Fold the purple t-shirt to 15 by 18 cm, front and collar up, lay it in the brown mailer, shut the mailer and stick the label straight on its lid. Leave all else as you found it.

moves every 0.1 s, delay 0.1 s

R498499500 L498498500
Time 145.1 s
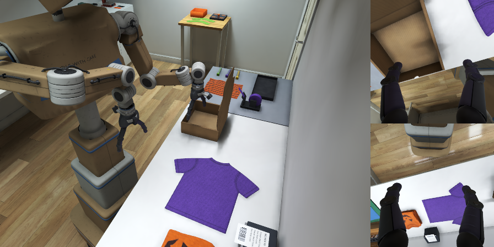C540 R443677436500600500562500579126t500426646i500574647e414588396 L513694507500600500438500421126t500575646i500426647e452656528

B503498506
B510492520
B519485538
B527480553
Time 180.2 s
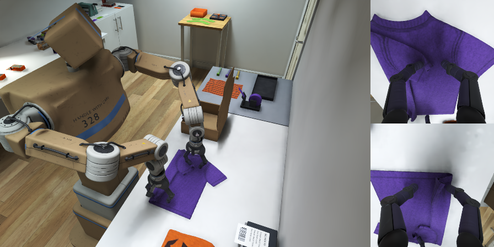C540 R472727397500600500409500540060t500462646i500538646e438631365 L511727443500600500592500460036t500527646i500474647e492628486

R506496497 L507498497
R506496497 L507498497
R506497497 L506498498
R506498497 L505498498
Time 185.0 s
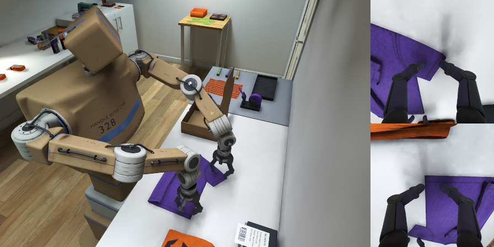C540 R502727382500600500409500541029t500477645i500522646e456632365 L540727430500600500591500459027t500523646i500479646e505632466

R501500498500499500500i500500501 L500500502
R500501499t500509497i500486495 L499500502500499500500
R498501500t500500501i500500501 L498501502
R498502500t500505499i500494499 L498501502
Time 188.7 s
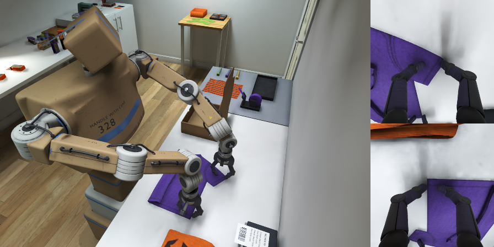C540 R503731381500600500408500540020t500481646i500518646e456635368 L541730430500600500592500460028t500523646i500478646e502637464

Rt500505500i500496501 Lt500496500i500504500
Rt500505500i500496501 Lt500496500i500504500
Rt500505500i500496501 Lt500496500i500504500
Rt500505500i500496501 Lt500496501i500504501
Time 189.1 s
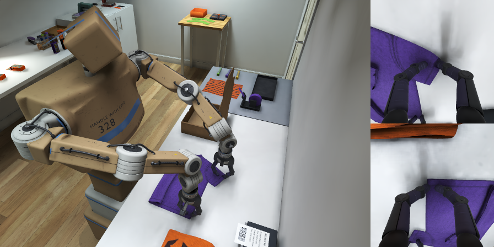C540 R503731381500600500408500540007t500489646i500512646e456635368 L541731430500600500592500460017t500517646i500483646e502637464

R498500500t500506500i500496501 Lt500496501
R498501500t500506499i500496500 Lt500496501i500504501
Rt500506499i500495500 Lt500495500i500505500
Rt500505498i500494498 Lt500495500i500505500
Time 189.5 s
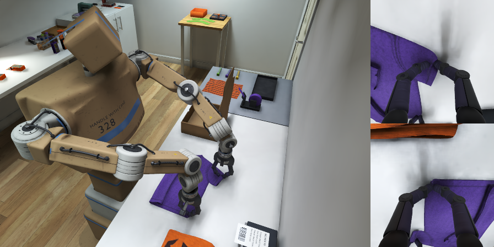C540 R503731381500600500409500540000t500494647i500508647e456635368 L542730430500600500592500460007t500511646i500487647e502637464

Rt500513493i500482491 Lt500495500i500505500
Rt500521487i500471482 Lt500495500i500505500
Rt500523485i500468479 L497501502t500499499i500502499
Rt500523486 L497501502t500490495i500515493
Lt500481490i500527485
Ri500468480 L497500502t500475486i500535479
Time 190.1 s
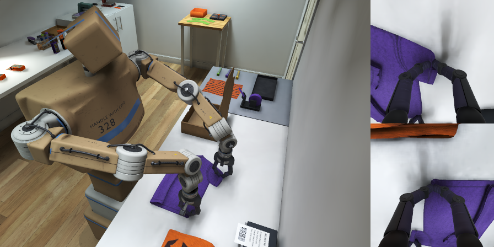C540 R503731381500600500408500540000t500496645i500506646e456635368 L542730430500600500592500460000t500508646i500491647e502637464

hold
hold
R498501499 L497501502
hold
hold
L497500502
hold
L497501502
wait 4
R498502500 L497500502
hold
R498501499 L497501502
hold
hold
R498500500 L497499502
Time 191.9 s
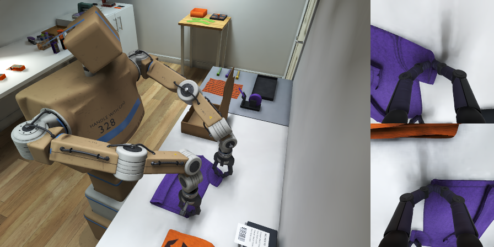C540 R503731381500600500408500540000t500496645i500506646e456635368 L542730430500600500592500460000t500507646i500491647e502637464

R497498500 L496496502
R497496500 L496493503501500500500
R497494500 L496490503
R496493500 L495489503
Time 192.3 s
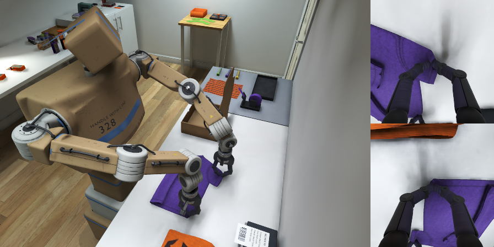C540 R503730381500600500408500540000t500496645i500506646e456634367 L541729430500600500591500460000t500507646i500491647e503635465

R496493500 L494487503
R496493501 L493487504
R496493501 L493487504
R495494501 L493488504
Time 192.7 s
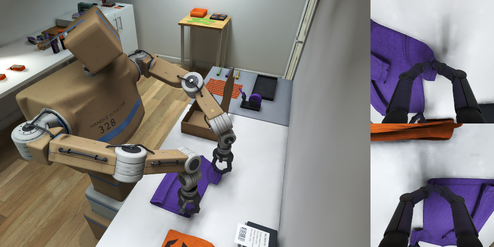C540 R502728381500600500408500540000t500496645i500506646e456633365 L540725431500600500592500460000t500507646i500491647e506630468

R495495501 L493489502
L495493502
hold
R498498500t500522487
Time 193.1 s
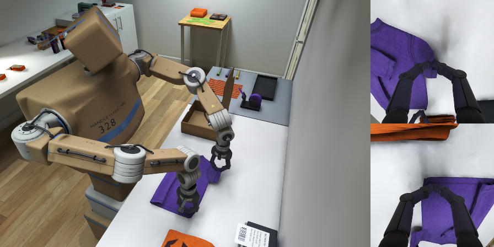C540 R501727382500600500409500540000t500496645i500506646e456631364 L538721431500600500592500460000t500507646i500491647e508627471

hold
Rt500516490i500476486
Rt500509494i500485492
Rt500502498i500495498 L498499501
Rt500500499i500498499
Ri500499499 L498499500
hold
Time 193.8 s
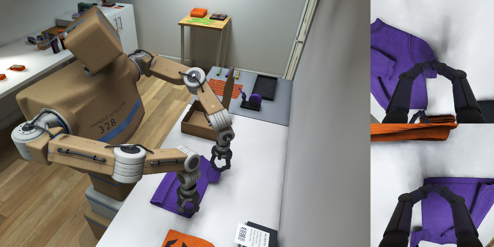C540 R501726382500600500408500540000t500494646i500507646e456631364 L538722432500600500592500460000t500507646i500491647e508627471

Ri500498499
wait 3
Rt500501499i500498499
R499499501t500494500i500504500
Rt500486500i500513501
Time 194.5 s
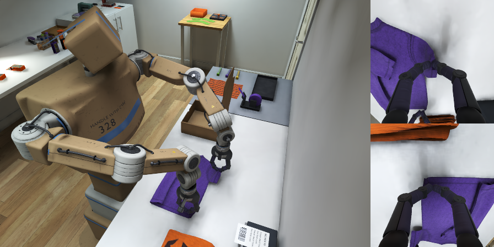C540 R501726382500600500409500540000t500493645i500508646e456631364 L538722431500600500592500460000t500507646i500491647e508627470

R499500502t500483501i500516502
R499500502500500499500
R499500501t500495500i500506500
R499501500
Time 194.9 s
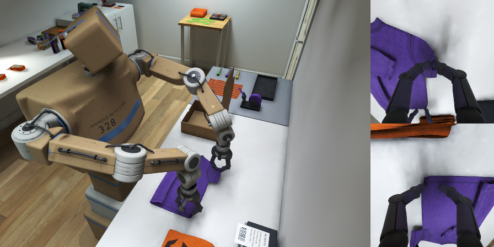C540 R502727383500600500408501540029t500476646i500522647e456632365 L538722431500600500592500460000t500507646i500491647e508627470

R499502500
R498502501
R498503501t500501500i500499500
R498503500
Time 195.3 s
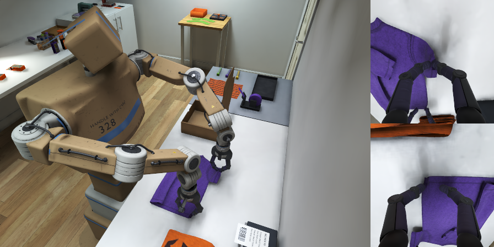C540 R502728383501600500408501540030t500477646i500523647e456633365 L538722431500600500592500460000t500507646i500491647e508627470

R498503500
hold
hold
Ri500499499
